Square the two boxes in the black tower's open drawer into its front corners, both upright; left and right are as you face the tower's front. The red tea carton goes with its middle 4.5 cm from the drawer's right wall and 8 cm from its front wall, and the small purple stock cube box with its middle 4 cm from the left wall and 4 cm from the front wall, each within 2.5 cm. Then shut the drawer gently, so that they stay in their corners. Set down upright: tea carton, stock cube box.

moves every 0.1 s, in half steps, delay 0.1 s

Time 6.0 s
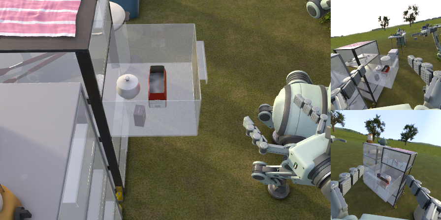C552 R573651529421507439439505579116e654725559 L552647367457507590590495543116e627711325

hold
Le491506507
Le475514516
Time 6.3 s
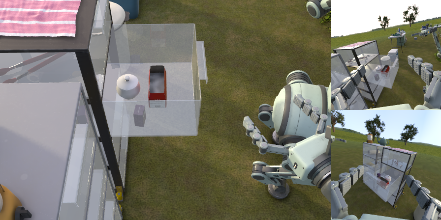C552 R573651529421507439439505579116e654725559 L552647367457507590590495543116e626711326

Le464518521
Le460520523
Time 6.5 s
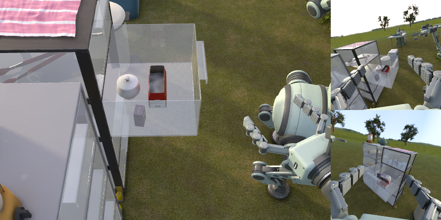C552 R573651529421507439439505579116e654725559 L552647367457507590590495543116e625712327

Le460516523
L500500502500500500465e462514523
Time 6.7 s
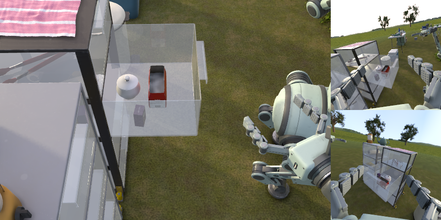C552 R573651529421507439439505579116e654725559 L552647367457507590590495543116e620715330

L494506506498502498500e473508516
L489512517494502498500
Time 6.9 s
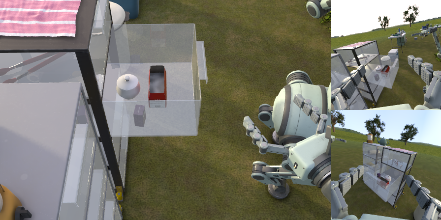C552 R573651529421507439439505579116e654725559 L552647367457507590590495543116e616716332

L480524532490504497500
L470536547485506493500
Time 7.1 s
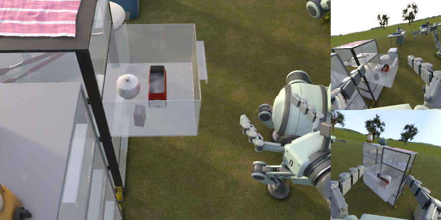C552 R573651529421507439439505579116e654725559 L550649369459510590591496542116e615716333

L459546559479508492500
L452550572475508490500
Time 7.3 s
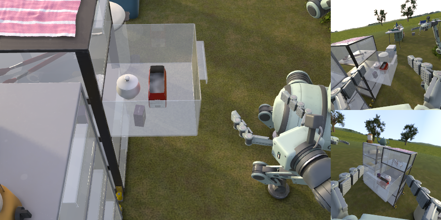C552 R573651529421507439439505579116e654725559 L545655377463520591592496538109e614714331

L446554577475508490500
L446554577475508492500
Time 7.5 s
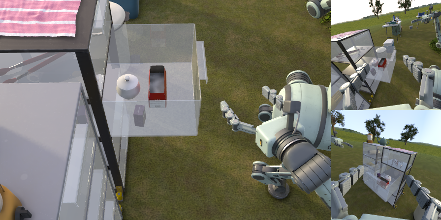C552 R573651529421507439439505579116e654725559 L539661386467530590593495536083e612710329

L446552577475508492500
L446552577473508492500
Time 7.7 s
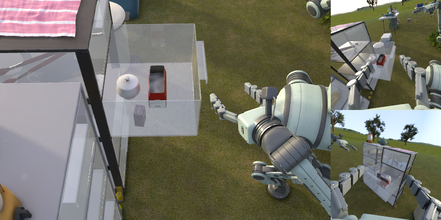C552 R573651529421507439439505579116e654725559 L533667395472540587594495532081e608704326

L444552577473510494500e443436491
L444550575473508494500e427452514
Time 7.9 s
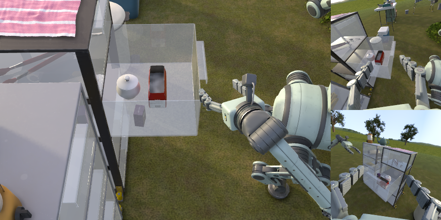C552 R573651529421507439439505579116e654725559 L527673403477550584596496529081e602696325

L444550577475508494500e418466533
L444550577476508496500e414480551
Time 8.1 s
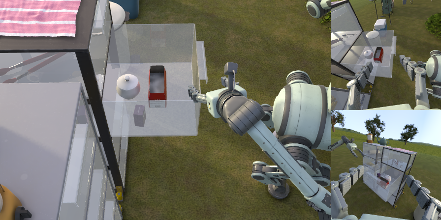C552 R573651529421507439439505579116e654725559 L521678412482558579597496525081e592692328

L444550577474508496500
L444548579474508496500
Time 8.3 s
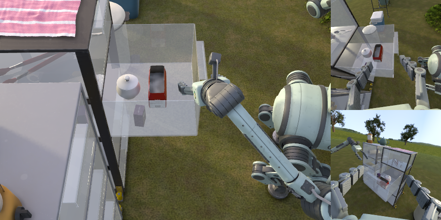C552 R573651529421507439439505579116e654725559 L517683418485564575597496523081e587692332

L444550581474508496500
L444552579474508498500
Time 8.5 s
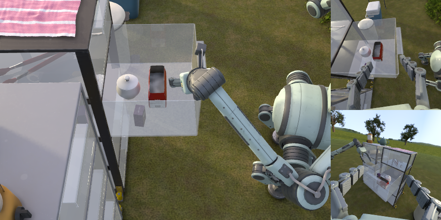C552 R573651529421507439439505579116e654725559 L511688427489572568598496520081e577691341

L446552579472508498500
L448552578472508498500
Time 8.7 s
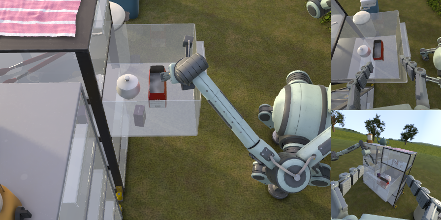C552 R573651529421507439439505579116e654725559 L503696437493581559599497515081e565689356

L450556578474510500500
L452560578474510500500
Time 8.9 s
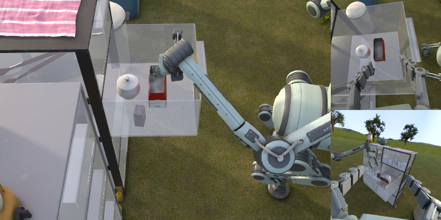C552 R573651529421507439439505579116e654725559 L498702446497586550599497511081e559686367

L454562576472508502500
L460564571472508502500
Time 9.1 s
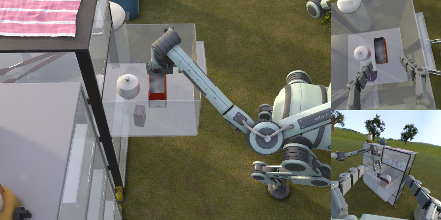C552 R573651529421507439439505579116e654725559 L494707452498590543600498509081e557685373

L467564561476508502500
L478560548478506504500
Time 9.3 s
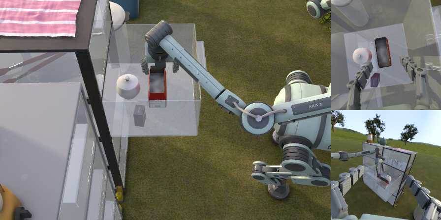C552 R573651529421507439439505579116e654725559 L490714460500594534600498505081e554682385

L486546529484504503500
L493530515492502503500
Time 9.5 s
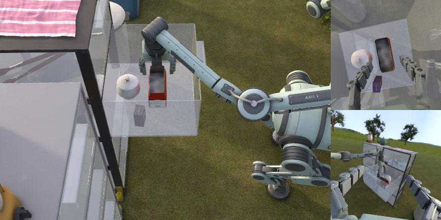C552 R573651529421507439439505579116e654725559 L487722464500597525600499503081e552680397

L498514506
hold
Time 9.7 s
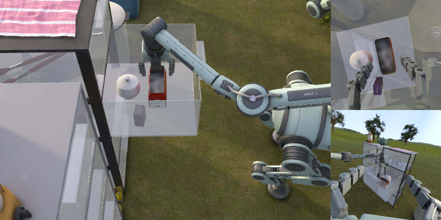C552 R573651529421507439439505579116e654725559 L487723465500597524600500502081e553680398

L500500500500500500500
hold
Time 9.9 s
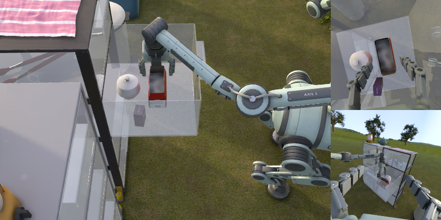C552 R573651529421507439439505579116e654725559 L487724465499597524600500502081e553680398

hold
L500508504
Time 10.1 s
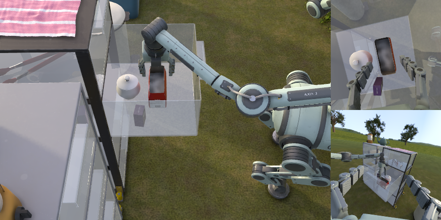C552 R573651529421507439439505579116e654725559 L487724465500597524600500502081e553680398

L499520508
L499536512500502500500
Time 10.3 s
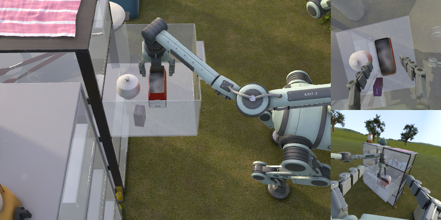C552 R573651529421507439439505579116e654725559 L487726466500597524600500502081e553681398

L499550514
L499558514
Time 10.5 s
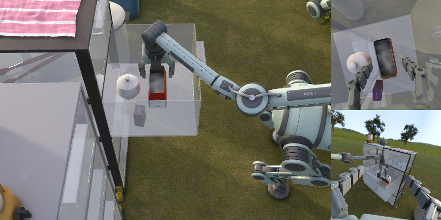C552 R573651529421507439439505579116e654725559 L487731468500597524600500501081e553682400

L499558514
L501550514
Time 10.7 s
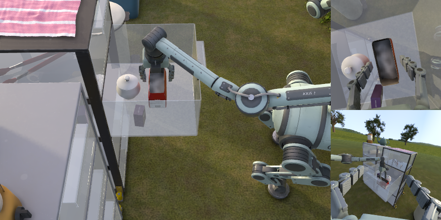C552 R573651529421507439439505579116e654725559 L487736469500597524600500501081e554684401

L501540510
L498526506
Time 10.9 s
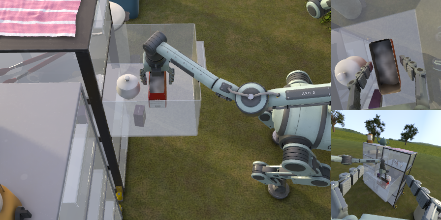C552 R573651529421507439439505579116e654725559 L487741470500597524600500501081e554686403

L498518504
L500510502
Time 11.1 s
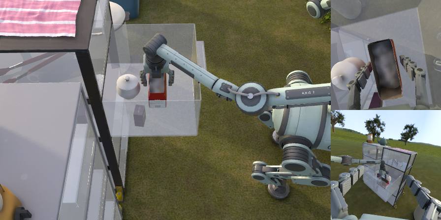C552 R573651529421507439439505579116e654725559 L487744471500597524600500501081e555686404

hold
hold
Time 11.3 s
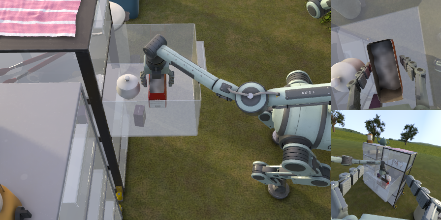C552 R573651529421507439439505579116e654725559 L487745471500597524600500501081e555687405

L500500500500500500484
L500500500
hold
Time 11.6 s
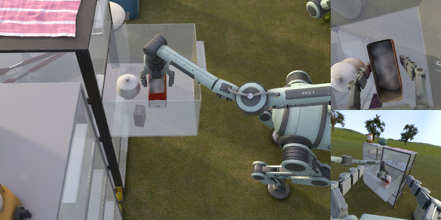C552 R573651529421507439439505579116e654725559 L487745471500597524600500501080e555687405

hold
hold
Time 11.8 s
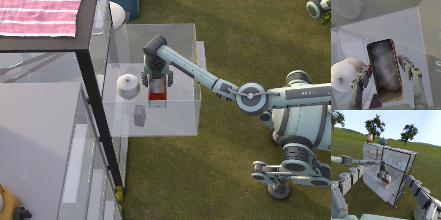C552 R573651529421507439439505579116e654725559 L487745471500597524600500501068e555687405

hold
L500498500
L500490502
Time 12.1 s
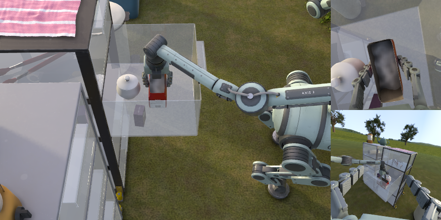C552 R573651529421507439439505579116e654725559 L487745471500597524600500501068e555687405

L500480502
L502472502
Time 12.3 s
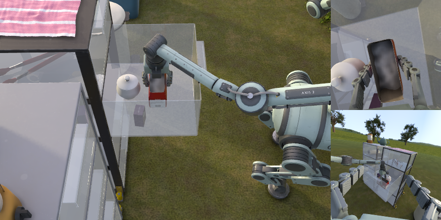C552 R573651529421507439439506579116e654725559 L487743471500597524600500501068e555687405

L502474502
L500482502e500500504
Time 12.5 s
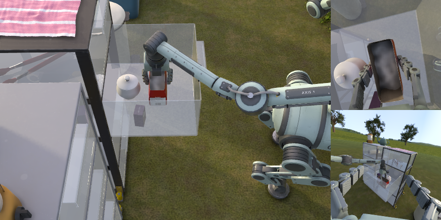C552 R573651529421507439439505579116e654725559 L487740471500597524600500501068e554685404

hold
hold
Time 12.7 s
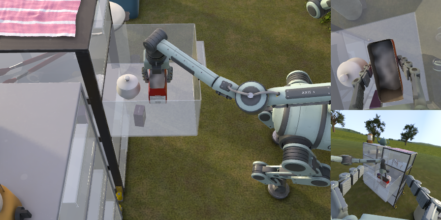C552 R573651529421507439439506579116e654725559 L487739472500597524600500501068e555686405

L500500500
hold
L502500504500492500500
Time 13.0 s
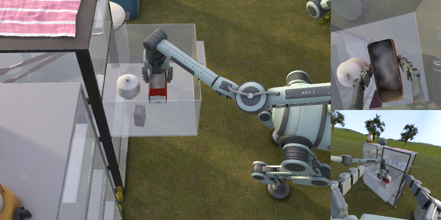C552 R573651529421507439439505579116e654725559 L487739472500597524600500501068e555686405

L505500508500482500500
L505500512500474500500
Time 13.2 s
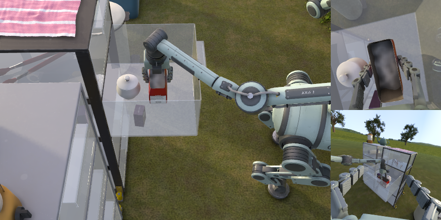C552 R573651529421507439439505579116e654725559 L488739472499597524600500506068e555687404

L505502514500468500500
L507502515500466500500
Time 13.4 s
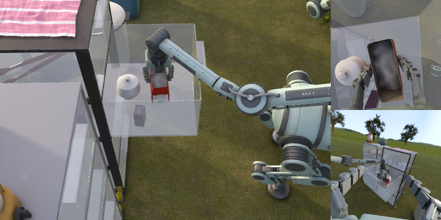C552 R573651529421507439439505579116e654725559 L488739473497597524599500514068e555687404

L507500517500464500500
L507500517500464500500
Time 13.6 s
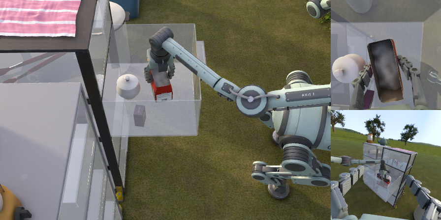C552 R573651529421507439439505579116e654725559 L489740475493597523595500530068e555689403

L507502517500464500500
L507502517500464500500
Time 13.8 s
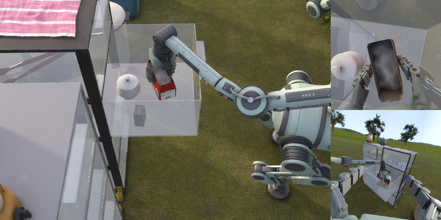C552 R573651529421507439439505579116e654725559 L490740477489597522590500543068e556690404

L507500517500466500500
L507500517500466500500
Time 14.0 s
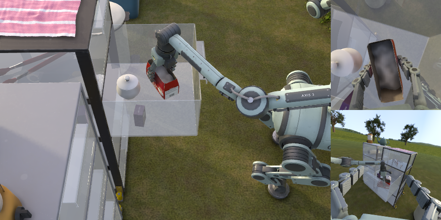C552 R573651529421507439439505579116e654725559 L490740479487597521585500553068e556690404

L507500517500464500500
L507500517500464500500
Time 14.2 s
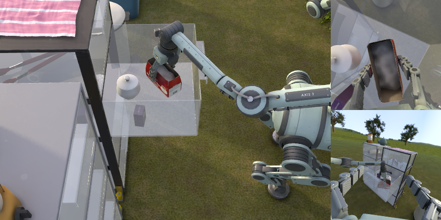C552 R573651529421507439439505579116e654725559 L491740481484597519577500563068e556691406

L507500517500466500500
L507500517500466500500
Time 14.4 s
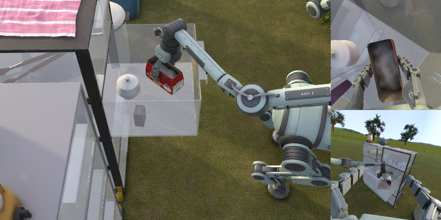C552 R573651529421507439439505579116e654725559 L492740483482597516568500574068e557691407

L508500519500464500500
L510500519500464500500
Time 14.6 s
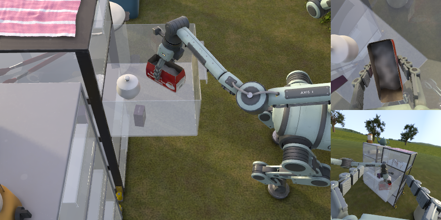C552 R573651529421507439439505579116e654725559 L493741485480597513554500584068e557691411

L510498519500464500500
L510500519500464500500
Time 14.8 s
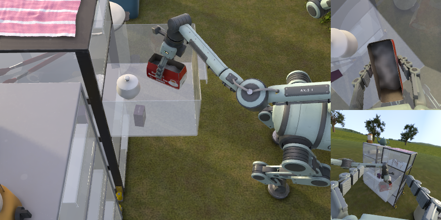C552 R573651529421507439439505579116e654725559 L494741487478597511545500589068e558691413

L512500519500464500500e511506533
L514500519500466500500e511504533
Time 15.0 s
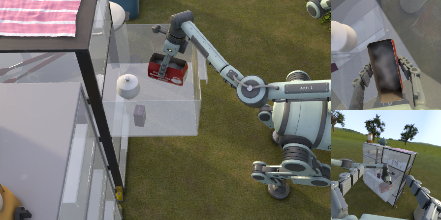C552 R573651529421507439439505579116e654725559 L495741489477597508532500595068e558691416

L514502521500466500500
L514508519500468500500
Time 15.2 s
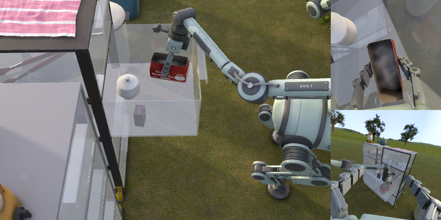C552 R573651529421507439439505579116e654725559 L496741491476597505519500598068e560692419

L513512517500474500500
L509514509500484500500
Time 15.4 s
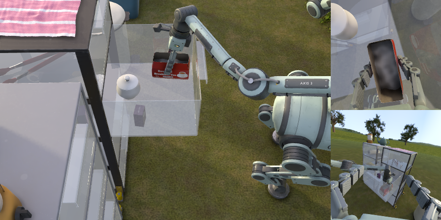C552 R573651529421507439439505579116e654725559 L498742494476597501504500600068e561692424

L504516504500494500507
hold
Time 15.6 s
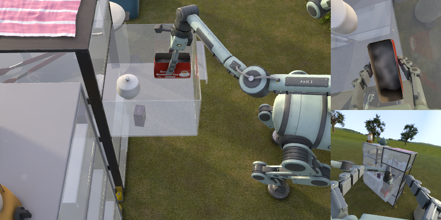C552 R573651529421507439439505579116e654725559 L499744495476597500499500600068e562692425

hold
hold
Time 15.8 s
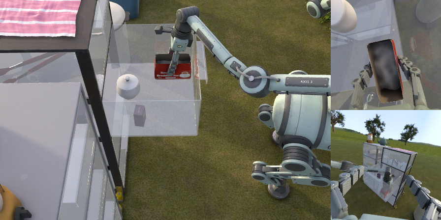C552 R573651529421507439439505579116e654725559 L499745495476597499499500600070e562692425

hold
hold
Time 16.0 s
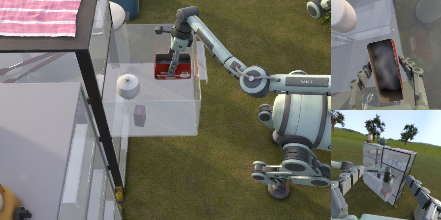C552 R573651529421507439439505579116e654725559 L499745495476597500499500600075e562692425

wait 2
L500490500
L500474500
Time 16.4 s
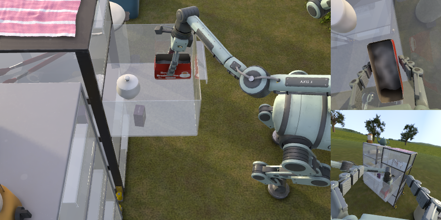C552 R573651529421507439439505579116e654725559 L499745495476597500499500600075e562692425

L498450500
L498436496500502500500
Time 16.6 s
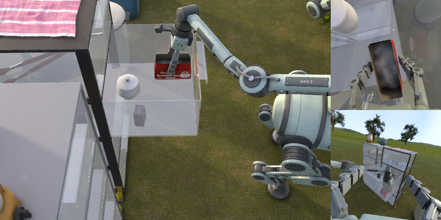C552 R573651529421507439439505579116e654725559 L499742495476597500499500600075e561691425

L492438481500512498500
L483452463500522496475
